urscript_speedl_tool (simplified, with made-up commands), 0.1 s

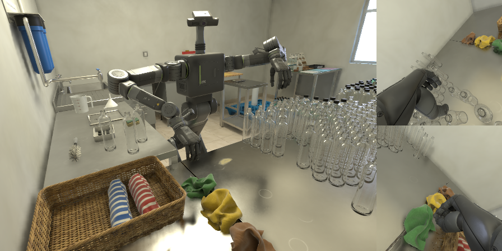R 8 450 743, 8 99 -9, 66 -12 -74, 0, tips 15 48 122, 23 55 126, 4 51 125, -12 51 122, -27 53 109. L 449 221 1043, 0 100 0, -21 0 98, 51, tips 15 -14 124, 21 -80 125, 4 -80 125, -13 -81 122, -27 -83 110. Base. Camera 604, -2 38 93, 100 4 0

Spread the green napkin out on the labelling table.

right: speedl(in_tool([-0.006, -0.007, 0.012, 0.06, -0.04, 0.48]), a=5)
right: rq_move(255)
right: set_thumb([-0.004, -0.043, 0.003])
right: set_index([0.006, 0.034, 0.005])
right: set_middle([-0.005, 0.025, 0.001])
right: set_ring([0.000, 0.030, 0.000])
right: set_little([-0.005, 0.030, 0.000])
left: speedl(in_tool([0.000, 0.000, 0.000, 0.00, 0.00, 0.00]), a=5)
left: rq_move(118)
left: set_thumb([0.000, 0.000, 0.000])
left: set_index([0.000, 0.000, 0.000])
left: set_middle([0.000, 0.000, 0.000])
left: set_ring([0.000, 0.000, 0.000])
left: set_little([0.000, 0.000, 0.000])
set_base([0.000, 0.000, 0.00])
